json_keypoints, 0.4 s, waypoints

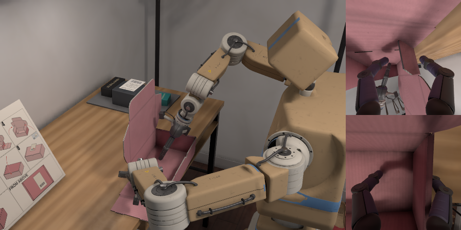R 481 -83 20, 38 -1 -92, 3 -100 3, 95, tips 0 -56 147, 0 56 147. L 485 141 38, 39 -65 -65, 91 39 16, 71, tips 0 45 146, 0 -42 147. Base. Camera -17 1110 897, 33 -81 -49, -92 -39 3
{"right": {"points": [435.2, -81.0, 130.9, 479.6, -25.3, 18.6, 482.8, -140.1, 21.6], "thumb": [0.0, -55.7, 146.7], "index": [0.0, 55.8, 146.7]}, "left": {"points": [437.8, 219.6, 115.9, 526.3, 159.1, 45.4, 444.0, 123.8, 30.7], "thumb": [0.0, 45.4, 145.9], "index": [0.0, -42.0, 146.7]}, "base": [0.0, 0.0, 0.000]}

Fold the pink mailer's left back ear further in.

{"right": {"points": [435.5, -76.2, 121.0, 479.6, -21.6, 5.9, 482.4, -144.2, 14.5], "thumb": [0.0, -63.8, 145.7], "index": [0.0, 56.2, 146.6]}, "left": {"points": [403.3, 214.7, 128.3, 485.1, 161.6, 47.1, 411.3, 126.0, 38.0], "thumb": [0.0, 40.0, 146.0], "index": [0.0, -39.0, 146.7]}, "base": [0.0, 0.1, 0.001]}
